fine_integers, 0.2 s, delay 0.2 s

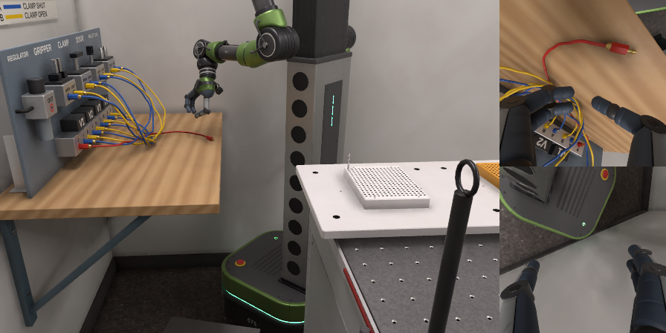R 5 -217 624, 37 16 -92, 78 48 40, 126, tips 0 -75 146, 12 74 147, -12 74 147. L 235 284 946, 32 28 -90, -94 23 -26, 22, tips 0 20 130, 12 -19 130, -12 -19 130. Base. Camera -884 1323 1346, 59 -72 -37, -77 -63 -1
479,-21728,62371,14081,24827,4801,12610,0,-7492,14556,1151,7373,14670,-1151,7373,14670,23526,28423,94616,-17126,20901,201,2228,0,2013,12967,1152,-1931,13047,-1151,-1920,13036,0,0,0

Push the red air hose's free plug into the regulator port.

503,-21737,62369,14082,24829,4791,12610,0,-7483,14560,1151,7361,14675,-1152,7361,14675,22621,25075,92626,-9135,28177,474,2217,0,2003,12977,1152,-1943,13039,-1152,-1931,13028,-6,-3,1
